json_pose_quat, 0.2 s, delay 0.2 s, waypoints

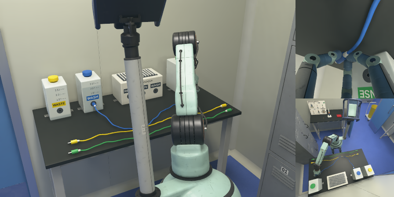R 515 -396 826, 28 -33 -90, 94 29 18, 9, tips 0 -16 146, 7 8 144, -3 10 143. Base. Camera -784 524 1521, 82 -39 -43, -43 -90 -1
{"arm": {"position": [0.515, -0.396, 0.826], "rotation": [0.217, 0.592, 0.774, -0.048], "gripper": 0.009, "thumb": [0.000, -0.016, 0.146], "index": [0.007, 0.008, 0.144], "middle": [-0.003, 0.010, 0.143]}, "base": [0.000, 0.000, 0.000]}

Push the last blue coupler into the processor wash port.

{"arm": {"position": [0.499, -0.386, 0.847], "rotation": [0.219, 0.555, 0.802, -0.037], "gripper": 0.000, "thumb": [0.000, 0.002, 0.137], "index": [-0.009, -0.005, 0.132], "middle": [0.010, -0.005, 0.132]}}
